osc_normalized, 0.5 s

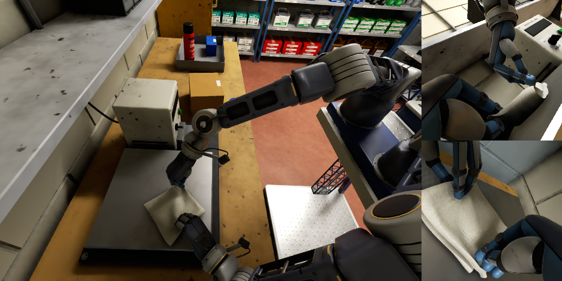R 862 163 92, 1 1 -100, 74 67 1, 0, tips 12 45 102, 18 39 104, 3 38 105, -10 38 102. L 843 260 85, 58 -57 -59, -42 41 -81, 0, tips 12 -30 103, 18 -39 105, 3 -38 105, -11 -39 102. Camera 794 441 618, -3 -66 -75, -100 -2 5

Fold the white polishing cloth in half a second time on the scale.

[-0.008, 0.003, -0.001, 0.000, 0.000, 0.000, 1.00, -0.030, -0.168, 0.127, 0.022, 0.115, 0.084, -0.011, 0.072, 0.044, 0.000, 0.026, 0.001, 0.000, 0.000, 0.000, 0.000, 0.000, 0.000, 1.00, 0.000, 0.000, 0.000, 0.000, 0.000, 0.000, 0.000, 0.000, 0.000, 0.000, 0.000, 0.000]
